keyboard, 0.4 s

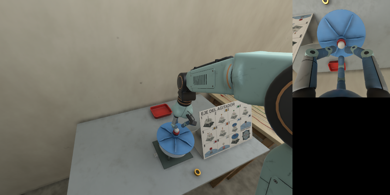R 164 471 384, 0 100 1, -96 0 28, 24, tips 0 -23 145, 16 9 144, -16 9 144. Base. Camera 721, 0 61 79, 100 0 0

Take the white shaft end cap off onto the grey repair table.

> a2 f31 z11 thumb 0 -9 5 index 15 9 7 middle -15 9 7
